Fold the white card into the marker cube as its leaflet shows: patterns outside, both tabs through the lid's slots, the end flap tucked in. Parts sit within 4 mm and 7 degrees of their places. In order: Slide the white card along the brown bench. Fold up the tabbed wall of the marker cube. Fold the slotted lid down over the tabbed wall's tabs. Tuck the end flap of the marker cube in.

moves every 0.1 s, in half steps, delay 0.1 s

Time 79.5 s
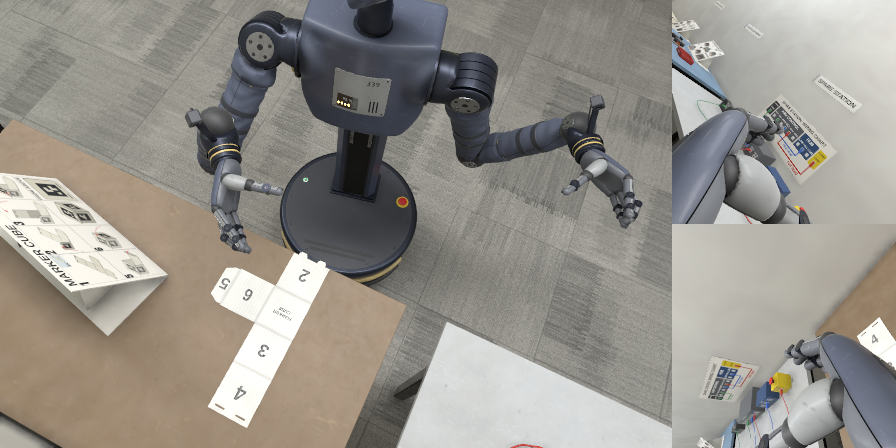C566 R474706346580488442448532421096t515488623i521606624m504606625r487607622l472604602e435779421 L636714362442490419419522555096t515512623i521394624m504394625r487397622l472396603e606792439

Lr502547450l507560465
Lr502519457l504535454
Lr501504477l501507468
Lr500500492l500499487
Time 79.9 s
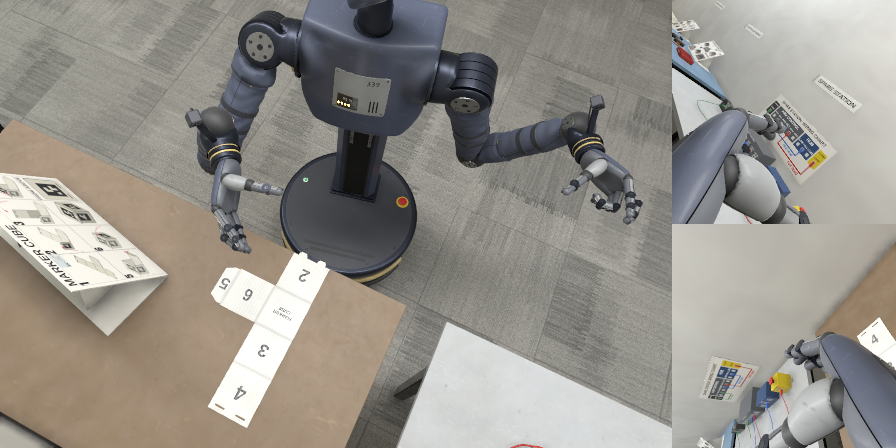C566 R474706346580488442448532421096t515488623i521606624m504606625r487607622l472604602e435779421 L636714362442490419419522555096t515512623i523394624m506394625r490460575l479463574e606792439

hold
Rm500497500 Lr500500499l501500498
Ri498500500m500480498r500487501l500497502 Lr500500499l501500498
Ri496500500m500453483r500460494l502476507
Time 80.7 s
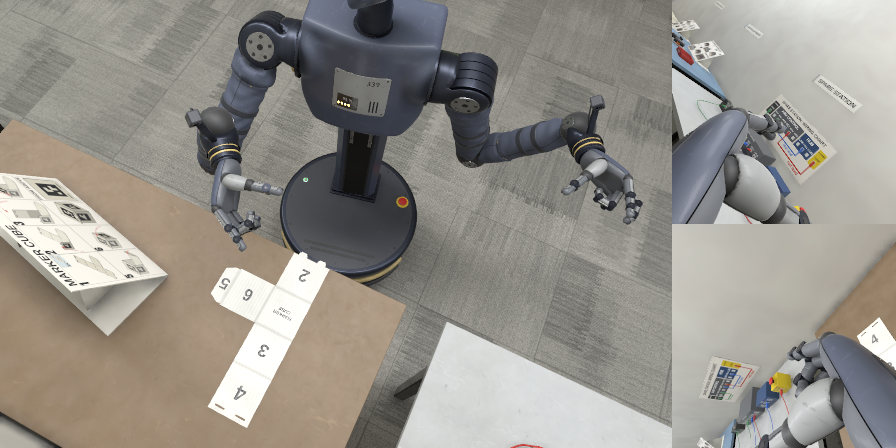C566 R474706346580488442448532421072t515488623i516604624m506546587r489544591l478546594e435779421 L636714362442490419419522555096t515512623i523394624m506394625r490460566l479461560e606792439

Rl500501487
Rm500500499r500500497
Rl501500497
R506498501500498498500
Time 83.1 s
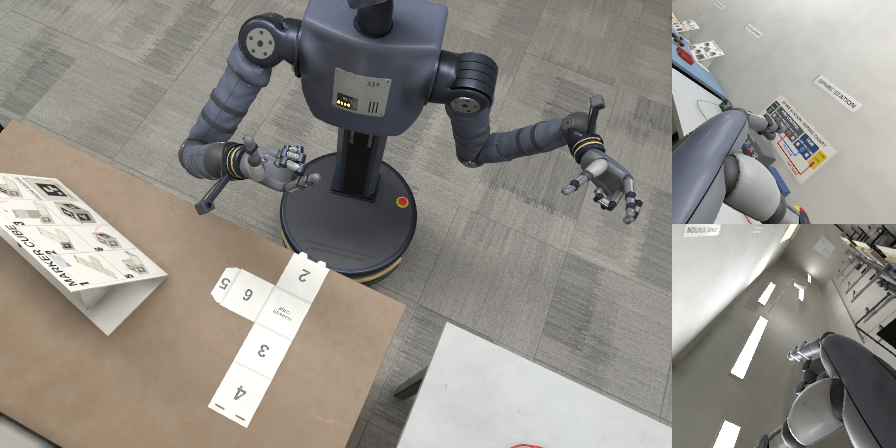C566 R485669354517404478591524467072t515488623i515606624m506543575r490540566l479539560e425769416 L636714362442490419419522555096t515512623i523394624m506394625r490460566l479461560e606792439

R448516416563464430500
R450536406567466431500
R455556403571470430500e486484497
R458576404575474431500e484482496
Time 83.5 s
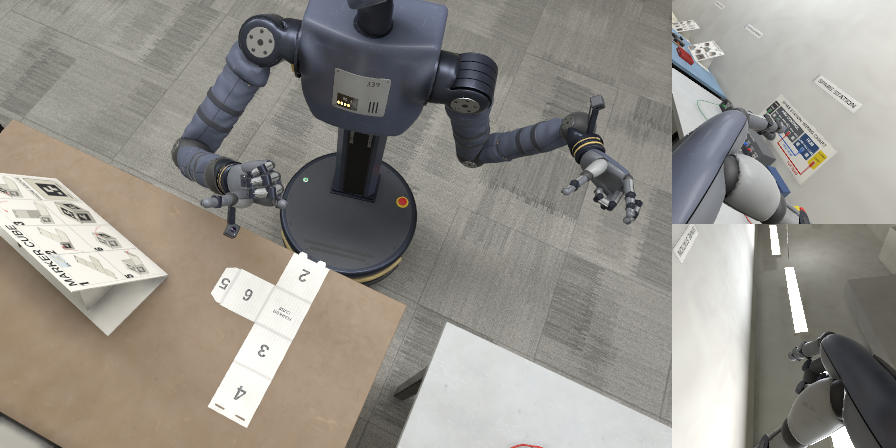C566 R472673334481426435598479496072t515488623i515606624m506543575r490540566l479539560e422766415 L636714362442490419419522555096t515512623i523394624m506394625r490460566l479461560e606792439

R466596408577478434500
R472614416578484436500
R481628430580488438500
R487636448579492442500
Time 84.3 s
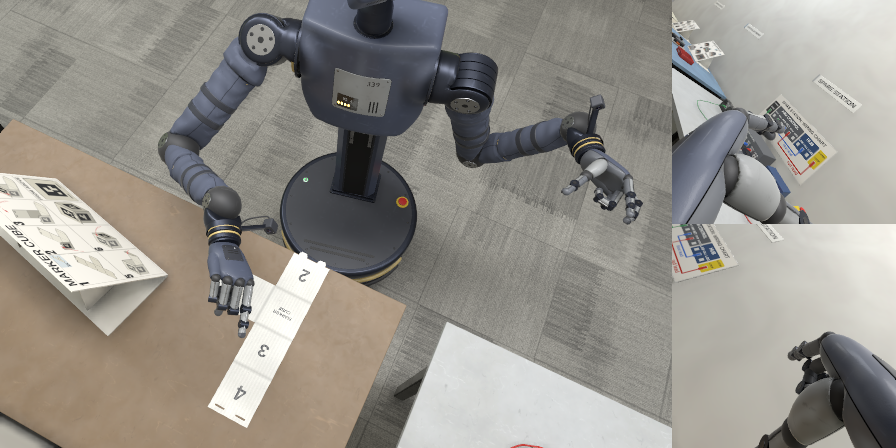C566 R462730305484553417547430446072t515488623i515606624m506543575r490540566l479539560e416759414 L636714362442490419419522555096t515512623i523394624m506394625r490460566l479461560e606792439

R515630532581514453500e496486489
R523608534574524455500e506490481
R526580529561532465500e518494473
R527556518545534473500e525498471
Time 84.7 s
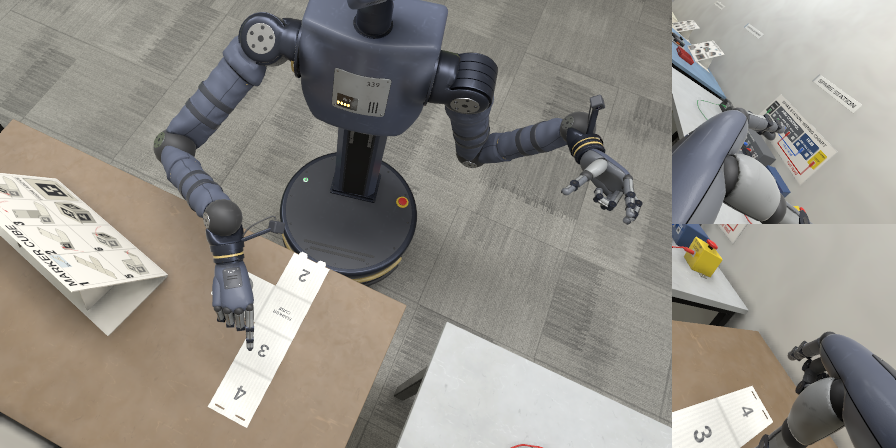C566 R466760312505592462518462409072t515488623i515606624m506543575r490540566l479539560e416756412 L636714362442490419419522555096t515512623i523394624m506394625r490460566l479461560e606792439

R522540509534536479500e527500471
R519528504526534484500e527500473
R518520502519532488500e524498475
R516516502514530491500e523500479
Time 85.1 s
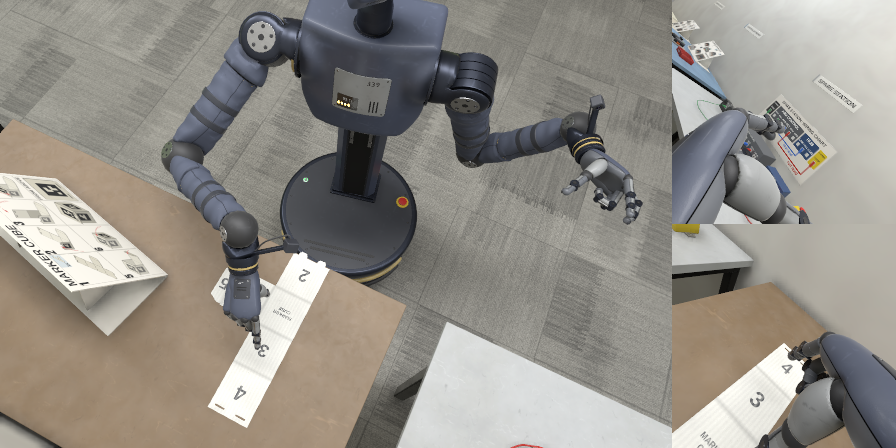C566 R472770316516598486488488401072t515488623i515606624m506543575r490540566l479539560e421756406 L636714362442490419419522555096t515512623i523394624m506394625r490460566l479461560e606792439

R514512501512528493500e523500481
R512508501510524494500e518500486
R510506500507520496500e515498487
R508506500505516497500e512500491
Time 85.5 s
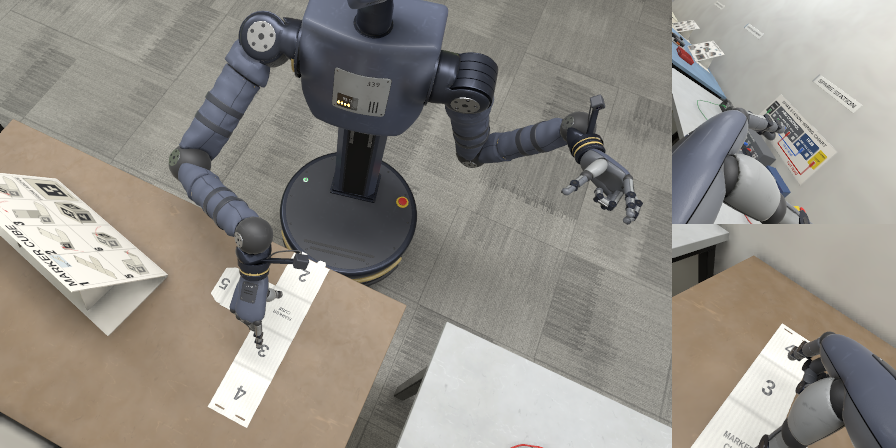C566 R475773316520598492466499406072t515488623i515606624m506543575r490540566l479539560e426756402 L636714362442490419419522555096t515512623i523394624m506394625r490460566l479461560e606792439

R504504501502512499500e508500494
R502502500502508499500
R502500500
hold
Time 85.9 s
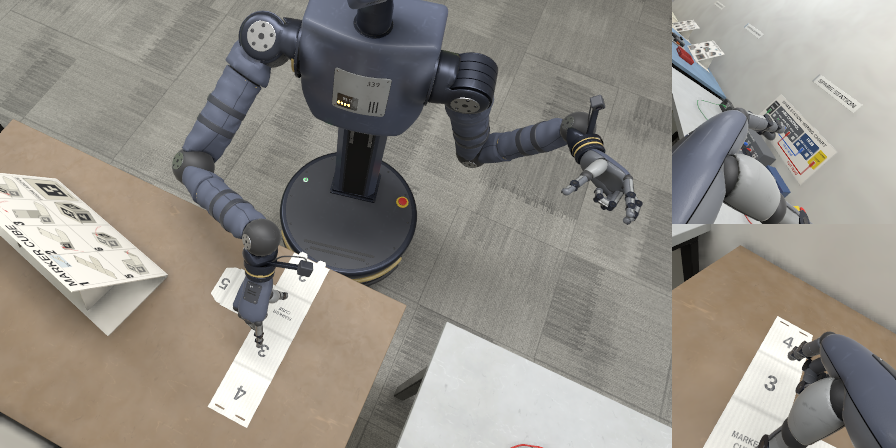C566 R476774316521597492457502410072t515488623i515606624m506543575r490540566l479539560e428756400 L636714362442490419419522555096t515512623i523394624m506394625r490460566l479461560e606792439

hold
hold
L499498498
L498496491499500498500e505498503
L497492485495502497500e510496509
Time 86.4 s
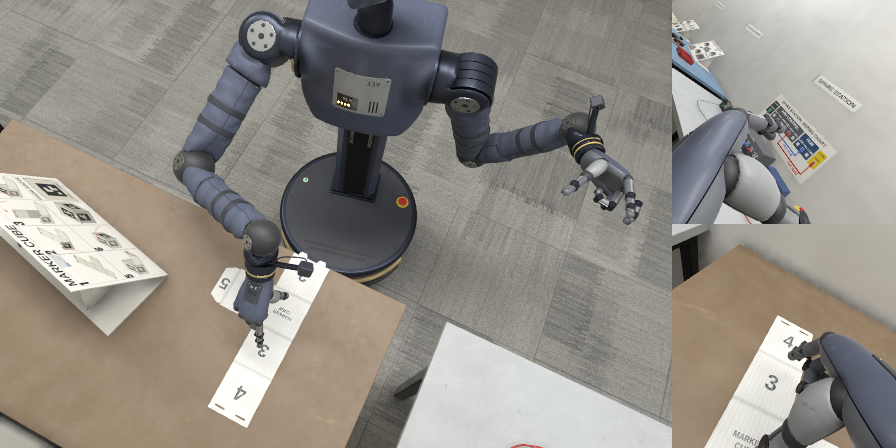C566 R476774316521597492457502410072t515488623i515606624m506543575r490540566l479539560e428756400 L635713361442490419419523555096t515512623i523394624m506394625r490460566l479461560e606792439

L496490481493502496500e514494511
L492490473493502496500e518492512
L489490469491502496500e521490515
L486492462489504493500e525488518
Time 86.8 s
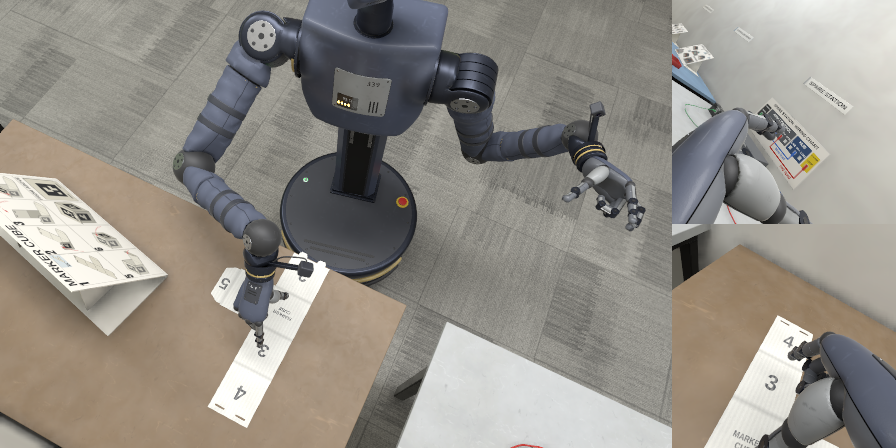C566 R476774316521597492457502410072t515488623i515606624m506543575r490540566l479539560e428756400 L634711356441488421421528555096t515512623i523394624m506394625r490460566l479461560e609790441

L483496457489504493500e528484519
L482500455489502495500e528482521
L478506452490502498500e532480522
L473516449490500498500e534478522
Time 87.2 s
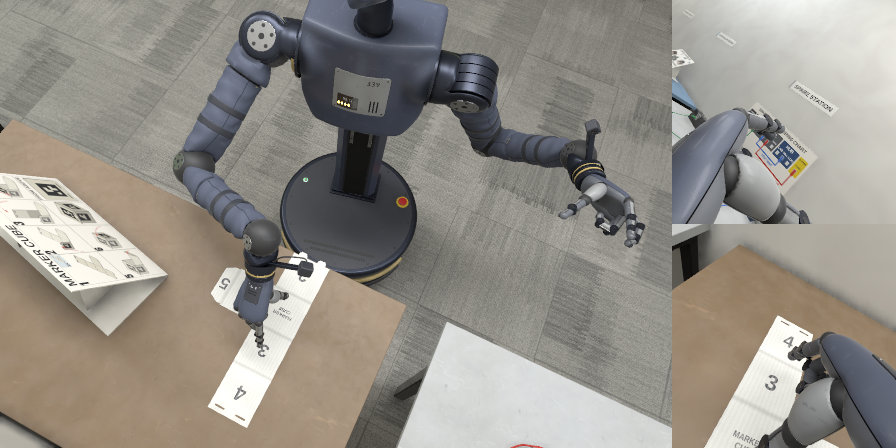C566 R476773316521597492457502410072t515488623i515606624m506543575r490540566l479539560e428756400 L630711347438484423424536554096t515512623i523394624m506394625r490460566l479461560e615787445

L469528448490498498500e534476522
L467542447493496496500e533476518
L463554448493494494500e532476513
L456566451494492492500e527480506
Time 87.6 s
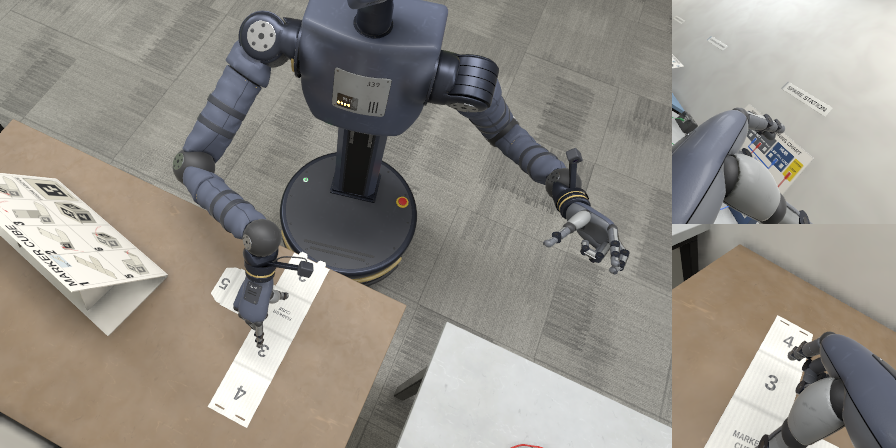C566 R476774316521597492457502410072t515488623i515606624m506543575r490540566l479539560e428756400 L623718335439480424424541550096t515512623i523394624m506394625r490460566l479461560e623782450

L447572455493492486500e521486497
L433572462492492480500e515494487
L417570469489496475500e511500480
L402566479485500468500e506502473
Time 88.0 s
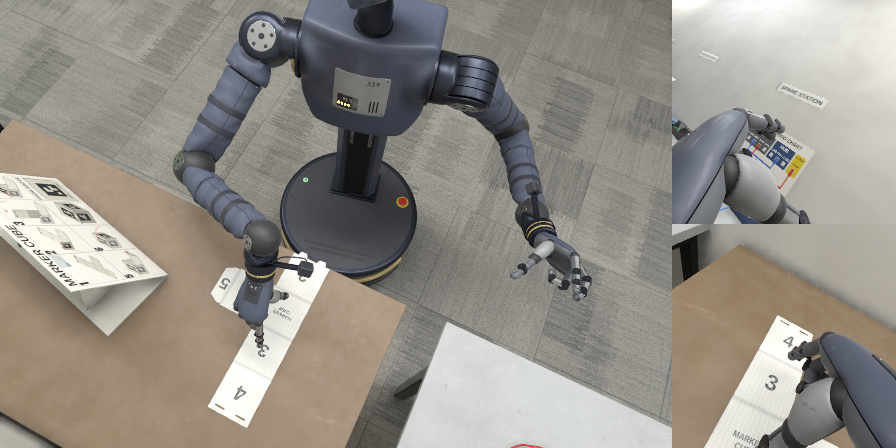C566 R476774316521597492457502410072t515488623i515606624m506543575r490540566l479539560e428756400 L610734326441483421427553543096t515512623i523394624m506394625r490460566l479461560e628778449

L387562492479506464500e505502470
L375558506478510464500e503504468
L368556521476516464500e505502470
L366556539473522465500e505500470
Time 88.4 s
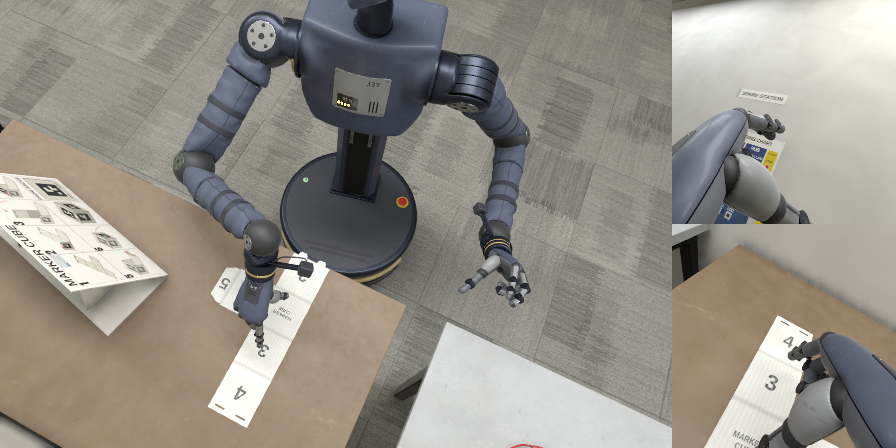C566 R476774316521597492457502410072t515488623i515606624m506543575r490540566l479539560e428756400 L584747326433487427446576535096t515512623i523394624m506394625r490460566l479461560e628780443

L369556554471526467500e507498471
L374558567470530469500e507498471
L384558578472534471500e506498473
L396556585473534475500e506498475
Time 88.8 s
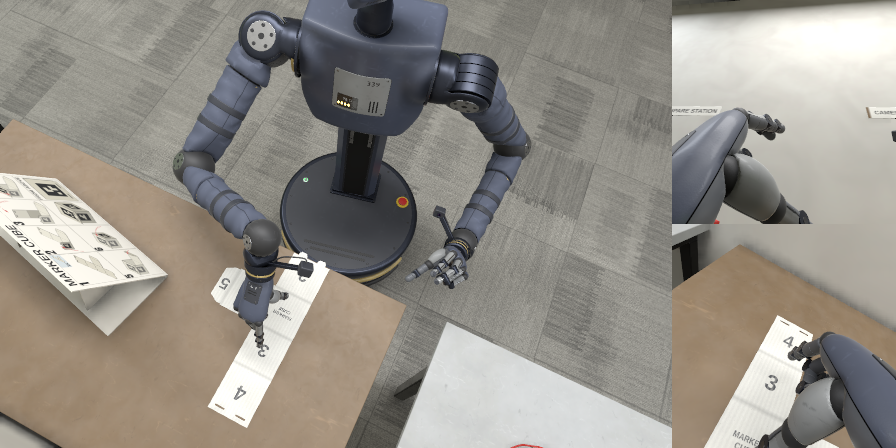C566 R476774316521597492457502410072t515488623i515606624m506543575r490540566l479539560e428756400 L554760339418490444473593524096t515512623i523394624m506394625r490460566l479461560e628780437

L412554588476534478500e507498477
L426550588478534481500e507496479
L439546585481532485500e504496481
L454542576484530488500e504496482
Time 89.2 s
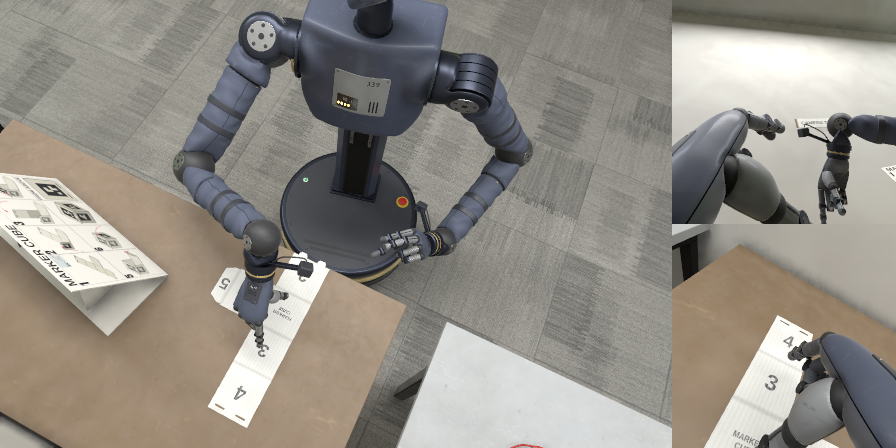C566 R476773316521597492457502410072t515488623i515606624m506543575r490540566l479539560e428756400 L535772360406495467491599510096t515512623i523394624m506394625r490460566l479461560e629780433

L467536564486526489500e503498486
L478528552490520491500e505498489
L485518538493514494500e504498491
L493510521495508497500
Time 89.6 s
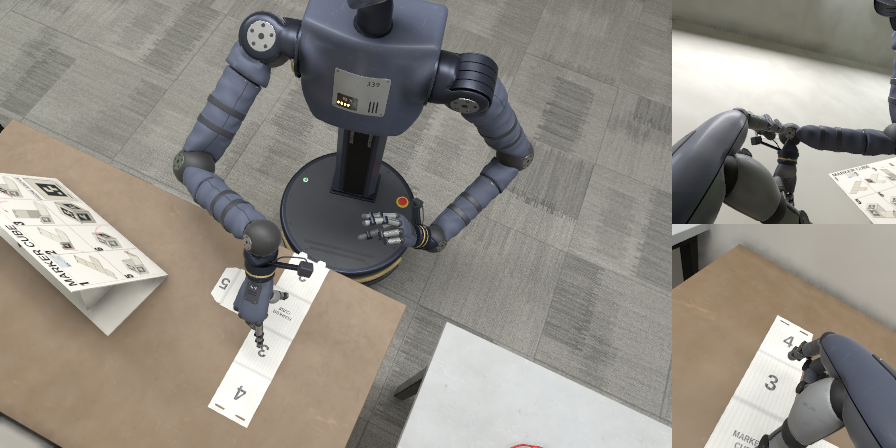C566 R476774316521597493457502410072t515488623i515606624m506543575r490540566l479539560e428756400 L528779375401499484499600502096t515512623i523394624m506394625r490460566l479461560e629780430

L496504507
L500500502500502500500
L500500500
L500500498
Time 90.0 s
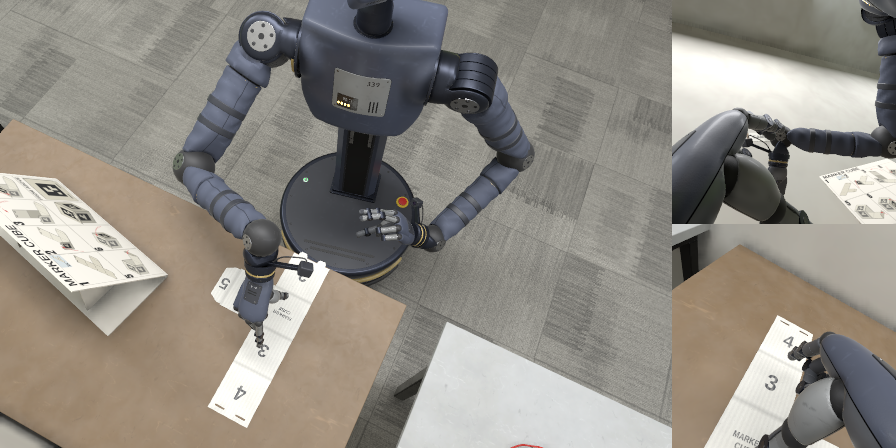C566 R476774316521597492457502410072t515488623i515606624m506543575r490540566l479539560e428756400 L528780377401500487500600500096t515512623i523394624m506394625r490460566l479461560e629780429

hold
hold
R500510500 L497508495t500494501i500510501m500507500
R500524500 L494520488t500488501i500515501m500512500
R500542500500502500500 L492532480t500488501i500513500m500512500
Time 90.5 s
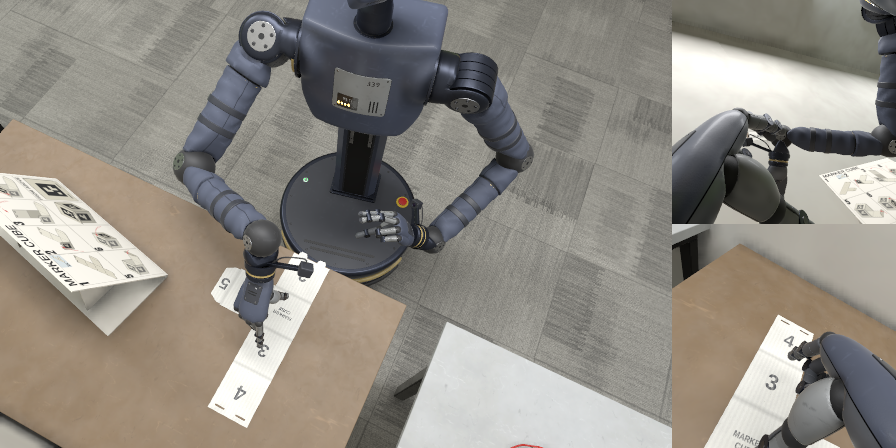C566 R476775316521597492457502410072t515488623i515606624m506543575r490540566l479539560e428757401 L527782376401500487500600500094t515508624i523401625m506398625r490460566l479461560e629780429

R500552500 L487544475t500487500i501511500m500512500
R500556500 L486552472t500488500i501512500m500512500
R500552502 L486554470t500487500i500512500m500512500
R500540502 L488548473t500488500i500512500m500512500
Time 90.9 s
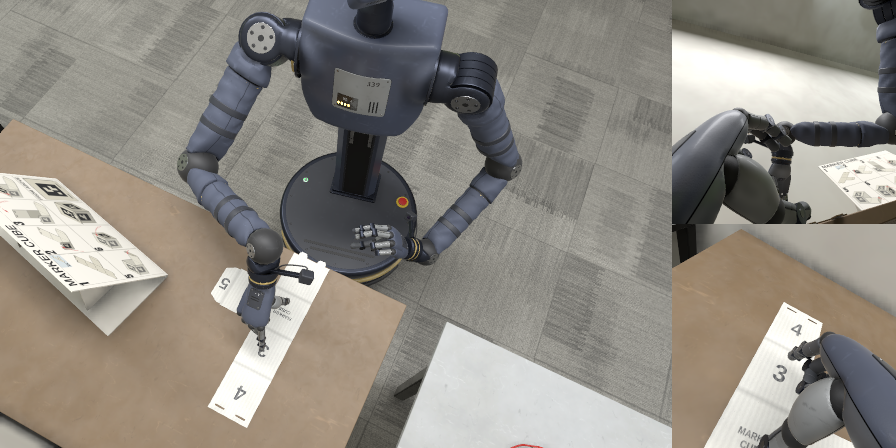C566 R476786316521597492457503410072t515488623i515606624m506543575r490540566l479539560e429761404 L525792370401499487499600500060t515492624i524418625m506415625r490460566l479461560e622784425

R500524500 L489540477t500489500i500510500m500512500
R500512500 L491528484t500490500i500505500m500510500
L494518488t500498500i500503500m500505500
L497510495t500497500i500502500m500503500
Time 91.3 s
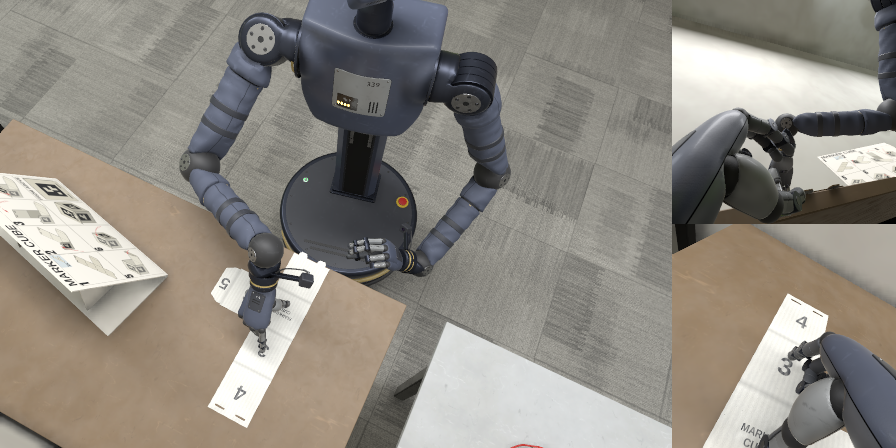C566 R476791316521597492457502410072t515488623i515606624m506543575r490540566l479539560e429763406 L522799366401499487499600500035t515478624i524429625m506429625r490460566l479461560e615788420

hold
Lt501489498i499506499m500506498r500499498l500499498
Lt500497500i500502500m500502500r500499500l500499500
R500502500 Lt500501500i500499500m501499500r500500501l500500501
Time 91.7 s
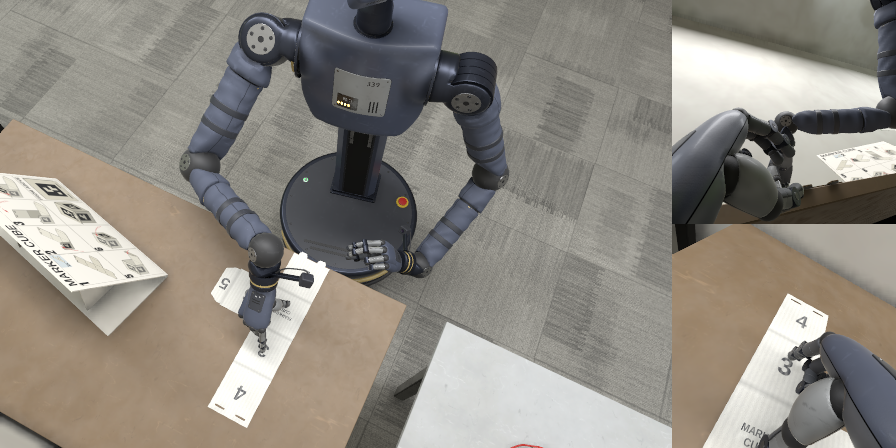C566 R476791316521597492456502410072t515488623i515606624m506543575r490540566l479539560e429764406 L522800365401500487500600500024t516473624i523433625m506433624r490460565l478461558e614788419

R500512502
R497522503 Li500498500
R497526505
R497526503
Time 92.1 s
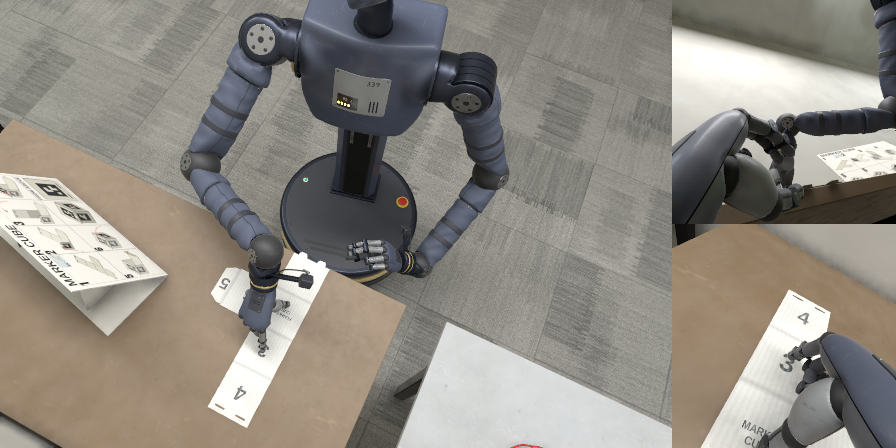C566 R476794317521597492456502410072t515488623i515606624m506543575r490540566l479539560e429764407 L522800365401500487500600500030t515476624i524431625m507431625r490460566l478461560e614788419

R500522502e497502505
R501514504
R508510518
R515508532
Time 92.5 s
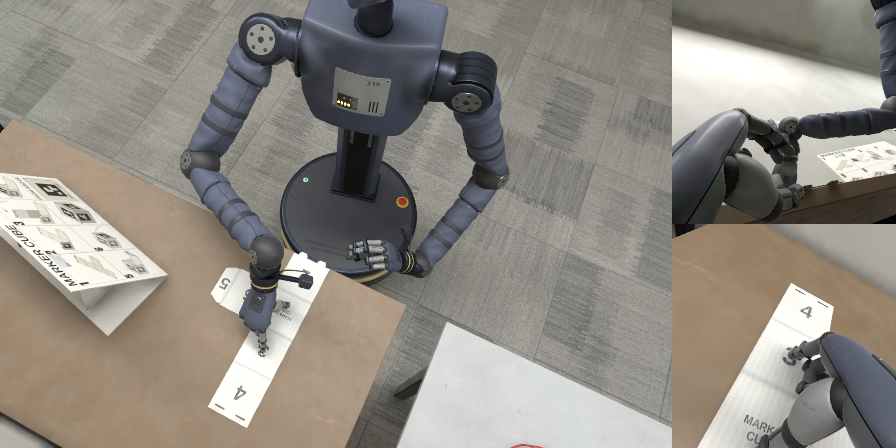C566 R476797318521597491456501410072t515488623i516607623m506543575r490540566l479539560e429765408 L522800365401500487500600500030t515476624i524431625m507431625r490460566l478461560e614788419

R523508551502500500500
R528508564i500496501
R527508562
R522506548i499495502
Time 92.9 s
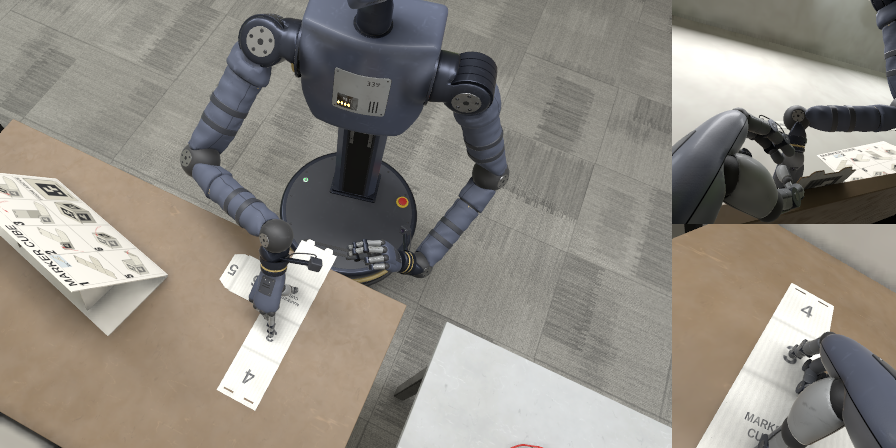C566 R481798328521597491456501410073t516488623i516608623m506543575r490540566l479539560e428768412 L522800365401500487500600500030t515476624i524431625m507431625r490460566l478461560e614788419

R514494528t499500500
R507484514i499495502
R503474505i500496501
R502470500i500501500e495486487
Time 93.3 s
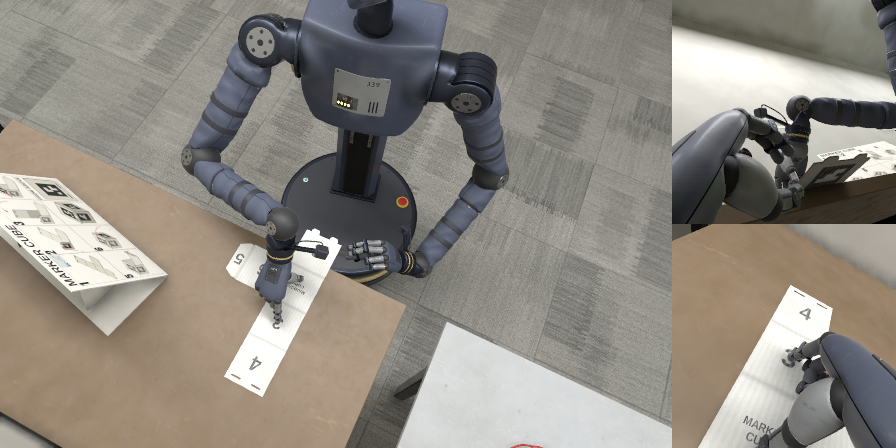C566 R484795334521597492456502410071t515488623i515604624m506543575r490540566l479539560e428770414 L522800365401500487500600500030t515476624i524431625m507431625r490460566l478461560e614788419

R500480500
Ri500503499
hold
hold
R497492495501502496500t500508502i500486502 L490500500t500495500i500504500m500504500
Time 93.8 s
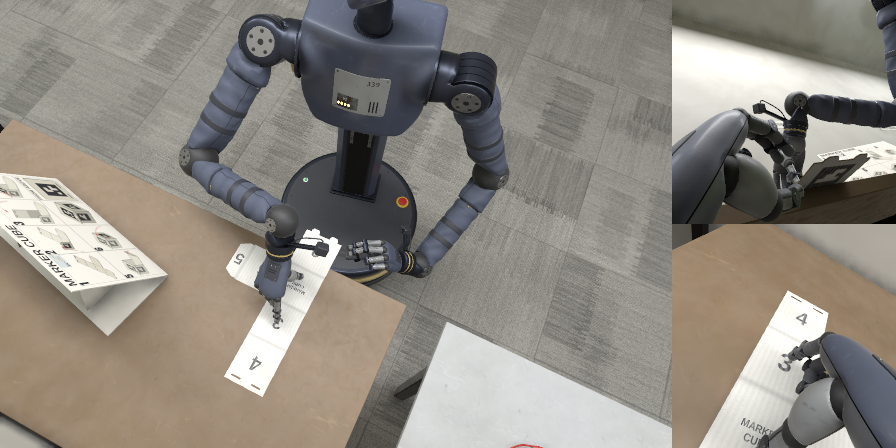C566 R484792334521597492456502410072t515488623i515606624m506543575r490540566l479539560e427768413 L522800365401500487500600500030t515476624i524431625m507431625r490460566l478461560e614788419

R494484492502506490500t500512501i500482502 L476498497
R487476487504510481500t500512501i500485501 L462498495i500504500m500504500
R481470483506514475500t500511500i500489500 L452498495t500496500i500505500m500504500
R474468480507516471500t500511500i500489500 L452498495m500504500
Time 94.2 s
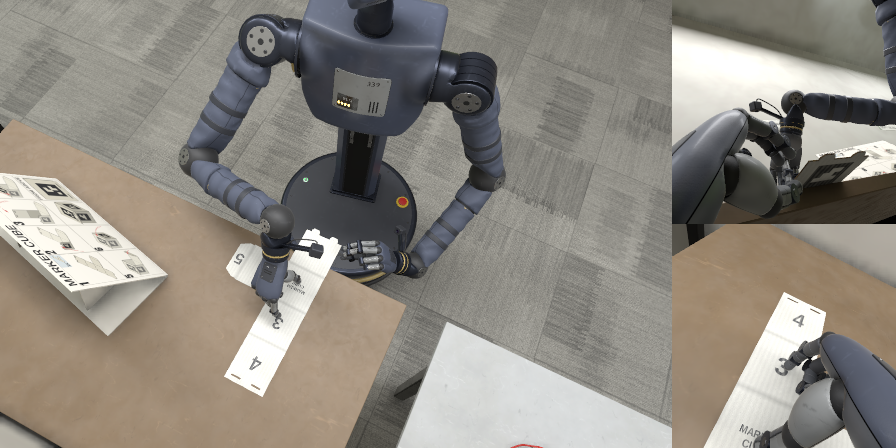C566 R483789332528596493453507412052t515499625i515589626m506543575r490540566l479539560e427768412 L518800365401500487500600500022t515471624i524435625m507435625r490460566l478461560e611789418

R468470480507518469500t500511500i500489500 L460498497t500497500i500505500m500505500
R463478481509518469500t500511500i500495500 L476500499t500497500i500505500m500505500
R461484481509518469500t500510500i500495500 L490500500t500496500i500505500m500505500
R459486482507516469500t500500499 Li500505500m500505500
